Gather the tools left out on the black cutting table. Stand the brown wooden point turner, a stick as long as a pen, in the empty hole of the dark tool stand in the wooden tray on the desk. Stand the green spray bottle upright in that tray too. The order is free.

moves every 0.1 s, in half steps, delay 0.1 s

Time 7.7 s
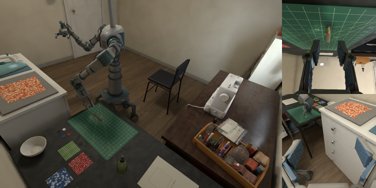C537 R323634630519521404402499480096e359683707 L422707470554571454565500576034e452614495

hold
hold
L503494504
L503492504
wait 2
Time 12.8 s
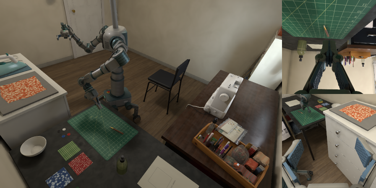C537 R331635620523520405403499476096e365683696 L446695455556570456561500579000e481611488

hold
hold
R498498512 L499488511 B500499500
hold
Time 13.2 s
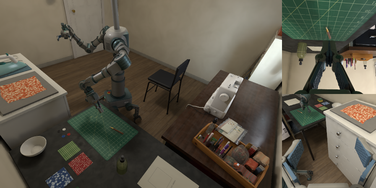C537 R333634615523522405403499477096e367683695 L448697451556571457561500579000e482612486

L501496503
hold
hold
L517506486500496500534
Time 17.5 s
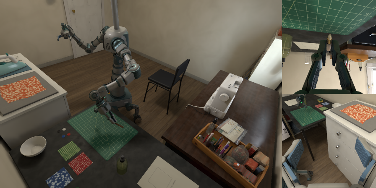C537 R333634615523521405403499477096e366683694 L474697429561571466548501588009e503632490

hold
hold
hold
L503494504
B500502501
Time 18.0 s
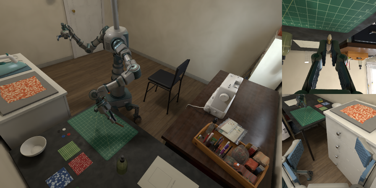C537 R333634615523521405403499477096e366683694 L474697429562570465548500588009e503632491

B496508502
B490517503
B484527505
B480536508
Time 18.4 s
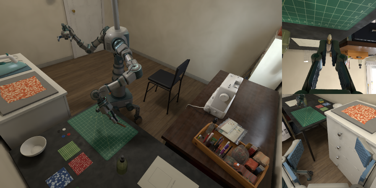C537 R336635613524521405403499476096e369683692 L479695427563570465548501588009e507632489

B475544509
B471550510
B468554512
B466556513
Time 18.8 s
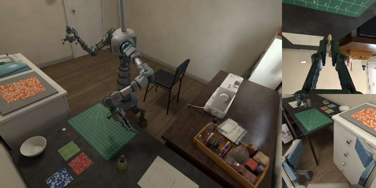C537 R355634594526521406404499473096e384683676 L503696413563570468545500589009e527632477

B466557513
B465558513
B467556512
B469554512
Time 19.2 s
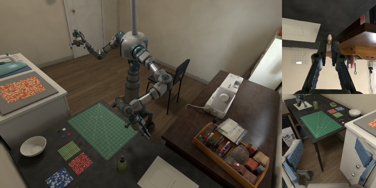C537 R380634573530521407405499469096e405683657 L535697398564571470542500591009e556632464

B472549511
B475542509
B480534507
B485526506
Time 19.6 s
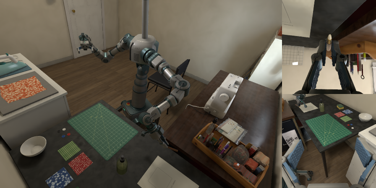C537 R401634556532522408406499467096e424683641 L561697386565571472539500592009e581632452

B490516504
B495507502
hold
hold
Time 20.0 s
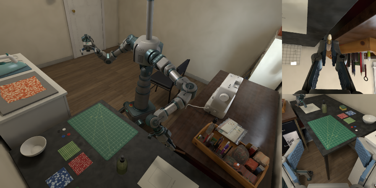C537 R407634552533521408406499466096e432683636 L569697383565571473538500593009e591633448

hold
hold
hold
hold
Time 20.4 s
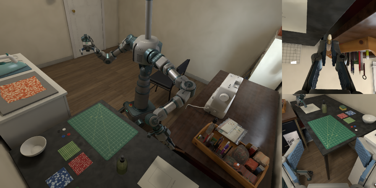C537 R407634553533521408406499466096e431683635 L568696384566570473538501593009e591632448

L504498502
hold
hold
L505492503495496504500
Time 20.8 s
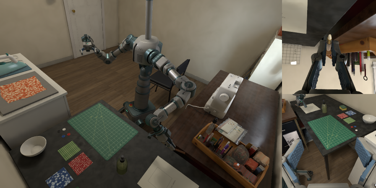C537 R407634552533521408406499466096e431683635 L568697383565571473538500593009e591632448

L508490498492492511500
L511490497488486518500
L514488496484484521500
L515486494483482523500
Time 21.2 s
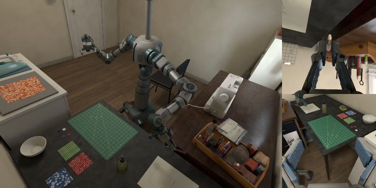C537 R407634553533521408406499466096e431683635 L570696382560575473530510595009e594637451

L515486492482480524500
L516486491480480525500
L516486491478482524500
L515484492476482523500
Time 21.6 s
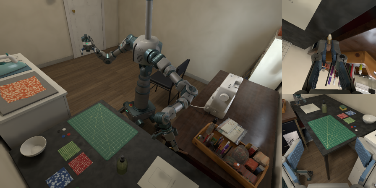C537 R407634553533521408406499466096e431683635 L573694380550581470513527595009e599646456

L515484492475482521500e515526522
L518484492475482521500e515522522
L518484492473482520500
L520482493472482519500
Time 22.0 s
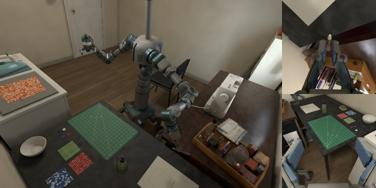C537 R407634553533521408406499466096e431683635 L576691378541583461495544589009e603653462

L521480491472482519500
L523480492471482516500
L522480494469482515500
L523478494468484512500
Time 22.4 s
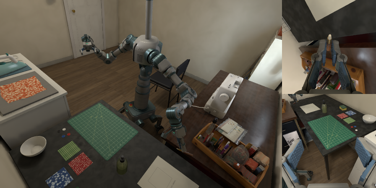C537 R407634553533521408406499466096e431683635 L581688376536578449477560576009e605660468

L525476495469482511500e509522525
L530476496469480511500e503528524
L533474497470480509500e487548525
L536472501468480508500e471562525
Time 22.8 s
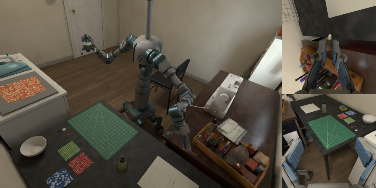C537 R407634553533521408406499466096e431683635 L587683374537569437461573557009e607666473

L536470506471478507500e461564522
L540468510474474511500e451562515
L541468513477472513500e443556508
L541470517481470515500e436550500
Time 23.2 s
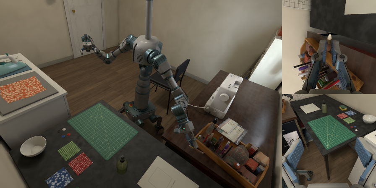C537 R407634553533521408406499466096e431683635 L595678375544559432448578534009e599679479

L536472522485472519500e431542492
L532476524488474523500e436530488
L529478522490476527500e438520485
L526482523489476528500e440514481
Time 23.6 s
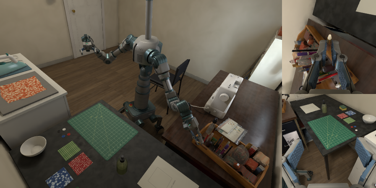C537 R407634553533521408406499466096e431683635 L602673379548559435431571514009e586688478

L521486525491478529500e439512478
L519486524491478529500e438506476
L517486523490480531500e436500472
L517488523490480531500e437496473
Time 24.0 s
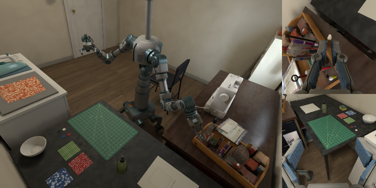C537 R407634553533521408406499466096e431683635 L606670384544565438416554497009e573691474

L514490524488482530500e436492472
L513490523488482530500e440486472
L513490523490482531500e439480469
L511490522487484532500e445476468
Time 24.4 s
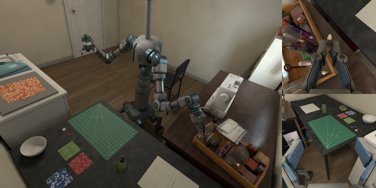C537 R407634553533521408406499466096e431683635 L609669388537569438407533482009e559689468

L509492521487484532500e455478474
L507494520489486528500e461476475
L508492518489488524500e460470474
L507494513492492519500e465472477
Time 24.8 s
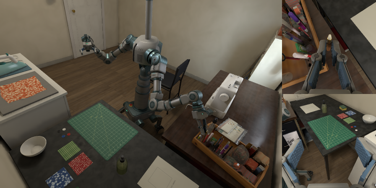C537 R407634553533521408406499466096e431683635 L611668392528571435405509470009e549684462

L504494509495494513500e476478482
L503496506498496508500e487488491
L502496505
hold
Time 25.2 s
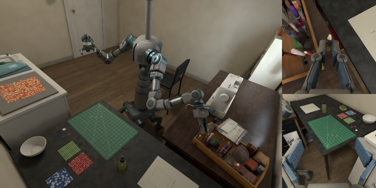C537 R407634553533521408406499466096e431683635 L612668393524571434406500466009e544679458

hold
L508496518498500499500
L519498537
L528498554498500499500
L535500562
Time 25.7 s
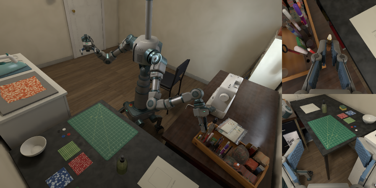C537 R407634553533521408406499466096e431683635 L613668397524570433406500466009e544680459

L547504557e526508507
L554510547e534508505
L545528531
L529544518
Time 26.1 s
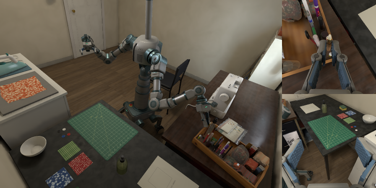C537 R407634553533521408406499466096e431683635 L622670408524570433406500466009e549681460

L513542509
L504528505
hold
L499500502
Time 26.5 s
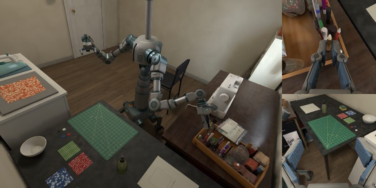C537 R407634553533521408406499466096e431683635 L626678410524570433406500466009e549684462

hold
L501496503498500499500
hold
hold
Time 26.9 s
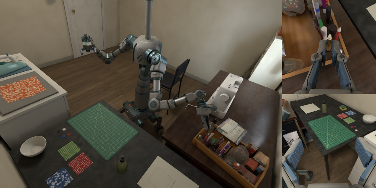C537 R407634553533521408406499466096e431683635 L626679410525570433406500466009e548684462

L501506503
L501514503
L501516503
L501514503e494510511
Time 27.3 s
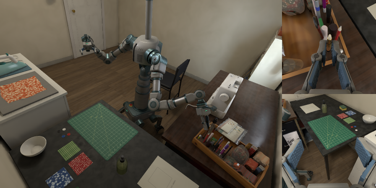C537 R407634553533521408406499466096e431683635 L626680410525569432406500466009e548685463

L501512503e496510512
L501510503
hold
L501500503
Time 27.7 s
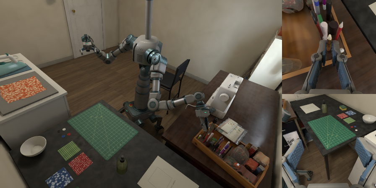C537 R407634553533521408406499466096e431683635 L626684410525569433406500466009e547686464

hold
hold
L501508503
L499522502
L499528502
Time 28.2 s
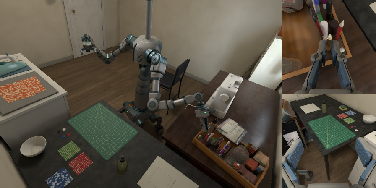C537 R407634553533521408406499466096e431683635 L626685410525569433406501466009e546687465

L501526503
L501516503
hold
hold
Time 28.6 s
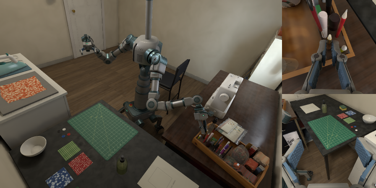C537 R407634553533521408406499466096e431683635 L626691410525569432406500466009e544688467

hold
L501496503500500500510
hold
hold
hold
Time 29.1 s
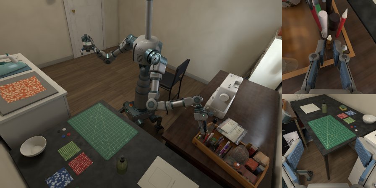C537 R407634553533521408406499466096e431683635 L626691410525570433406501466020e544688467

L496476516
L486442543e502498496
L481420556e508494493
L483416552e517488486
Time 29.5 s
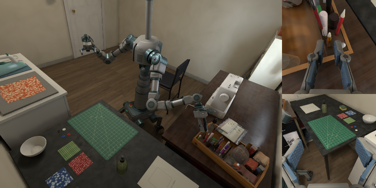C537 R407634553533521408406499466096e431683635 L625686414525569433406501466020e544688466

L490436535
L496468516
hold
hold
